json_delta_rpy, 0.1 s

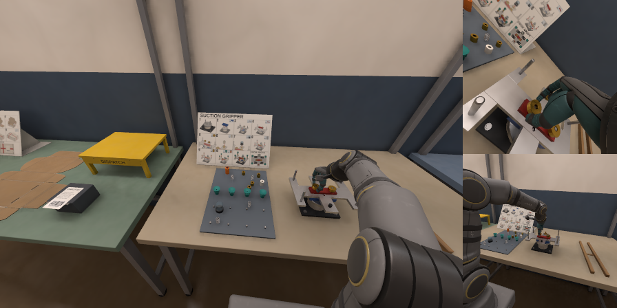R 494 -122 111, -1 0 -100, 100 3 -1, 20, tips 13 17 104, 13 61 105, 6 37 54. Base. Camera 27 168 563, 82 9 -57, 11 -99 0

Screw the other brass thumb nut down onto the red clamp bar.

{"arm": {"position": {"x": -3.3, "y": 0.0, "z": -0.2}, "middle": {"middle_x": 0.0, "middle_y": 0.3, "middle_z": 1.5}}}
